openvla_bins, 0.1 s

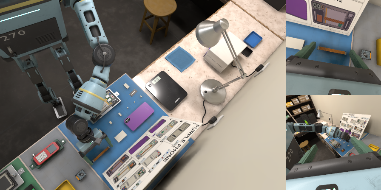R -550 17 611, 90 -5 44, 21 92 -34, 110. L -199 275 947, 35 74 58, -71 61 -35, 110. Base. Camera 1027, 12 -39 -91

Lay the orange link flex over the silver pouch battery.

128 128 128 128 128 128 255 128 129 129 128 128 128 254 128 128 128
